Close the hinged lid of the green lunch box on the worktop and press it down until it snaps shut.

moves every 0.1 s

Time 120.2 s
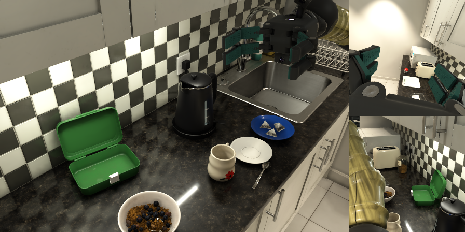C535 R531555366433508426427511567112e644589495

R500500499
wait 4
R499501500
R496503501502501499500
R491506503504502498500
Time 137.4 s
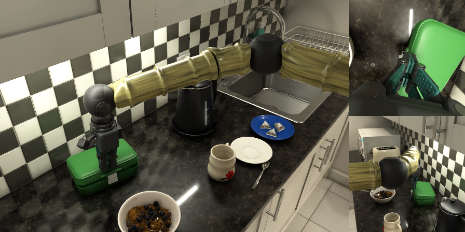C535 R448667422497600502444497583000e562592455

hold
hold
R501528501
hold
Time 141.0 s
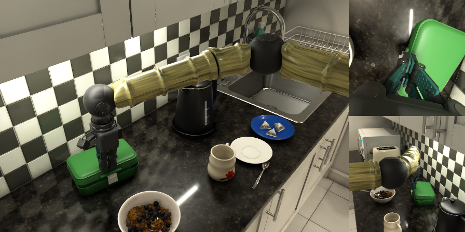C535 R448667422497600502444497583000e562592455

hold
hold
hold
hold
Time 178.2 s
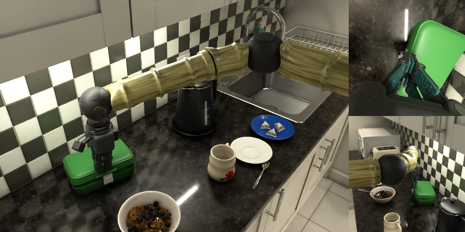C535 R444667421494600507446491583000e560590453

hold
hold
hold
hold
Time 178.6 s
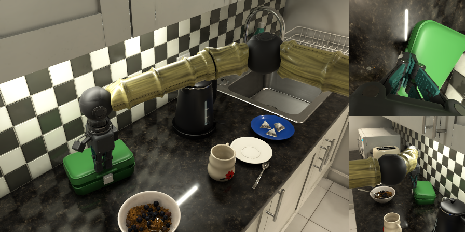C535 R444667421494600507446491583000e560590453

hold
hold
hold
hold
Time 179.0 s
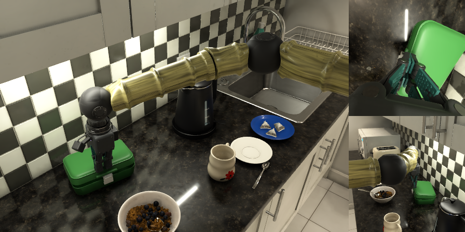C535 R444667421494600507446491583000e560590453

hold
hold
hold
hold
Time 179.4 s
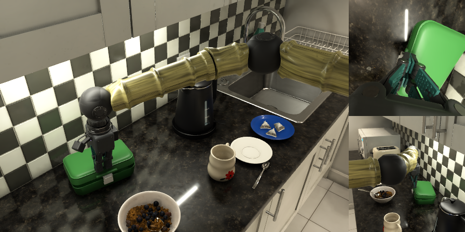C535 R444667421494600507446491583000e560590453

hold
hold
hold
hold
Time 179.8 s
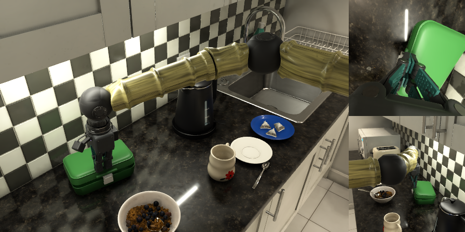C535 R444667421494600507446491583000e560590453

hold
hold
hold
hold
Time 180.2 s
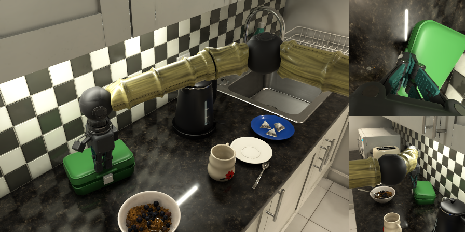C535 R444667421494600507446491583000e560590453

hold
hold
hold
hold
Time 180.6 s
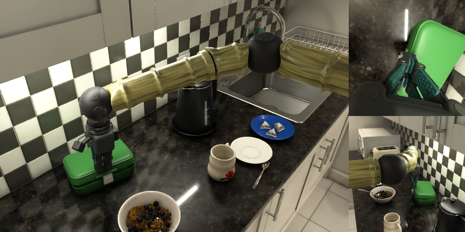C535 R444667421494600507446491583000e560590453

hold
hold
hold
hold
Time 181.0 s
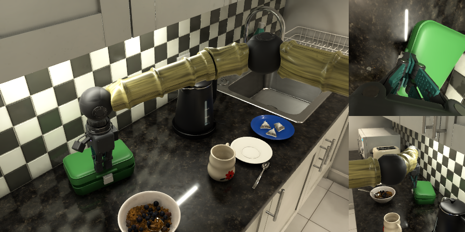C535 R444668421494600506446491583000e560590453

hold
hold
hold
hold
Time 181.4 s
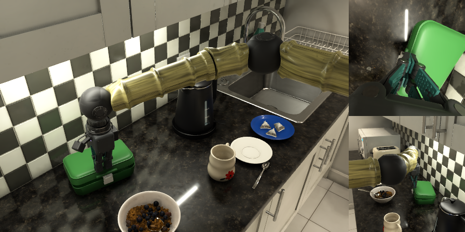C535 R444668421494600506446491583000e560590453

hold
hold
hold
hold
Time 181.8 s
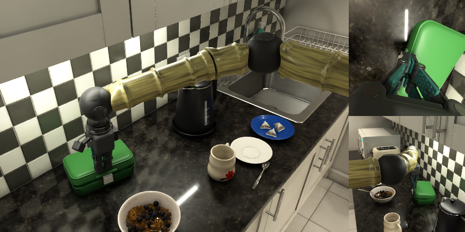C535 R444668421494600506446491583000e560590453

hold
hold
hold
hold
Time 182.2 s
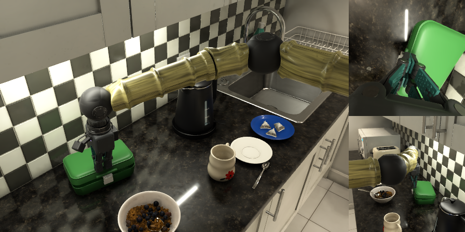C535 R444668421494600506446491583000e560590453

hold
hold
hold
hold
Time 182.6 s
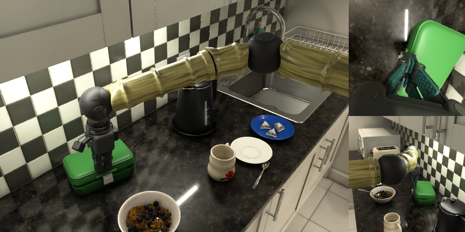C535 R444668421494600506446491583000e560590453

hold
hold
hold
hold
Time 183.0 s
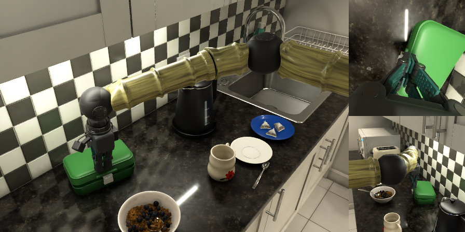C535 R444668421494600506446491583000e560590453

hold
hold
hold
hold
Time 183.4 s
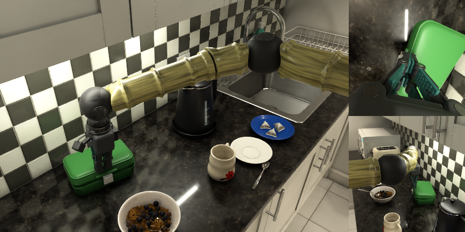C535 R444668421494600506446491583000e560590453

hold
hold
hold
hold
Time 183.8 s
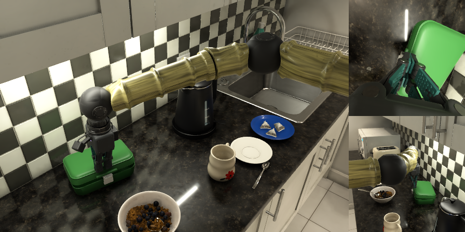C535 R444668421494600506446491583000e560590453

hold
hold
hold
hold
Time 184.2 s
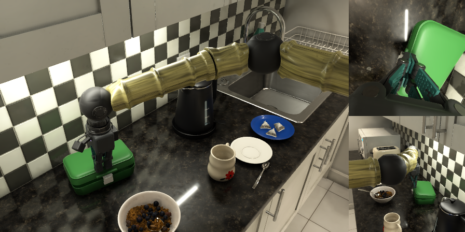C535 R444668421494600506446491583000e560590453

hold
hold
hold
hold
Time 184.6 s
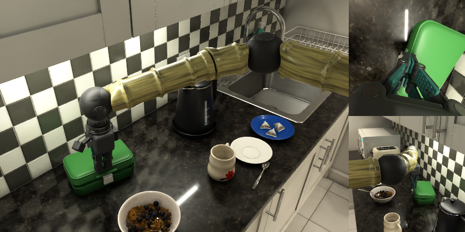C535 R444668421494600506446491583000e560590453

hold
hold
hold
hold
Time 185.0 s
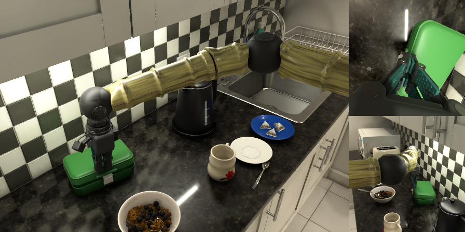C535 R444668421494600506446491583000e560590453

hold
hold
hold
hold
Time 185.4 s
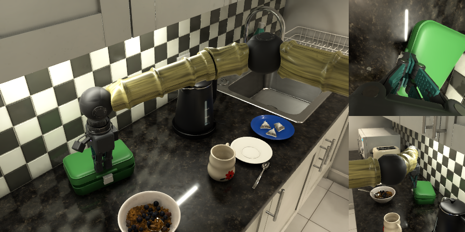C535 R444668421494600506446491583000e560590453

R501530502
hold
hold
hold
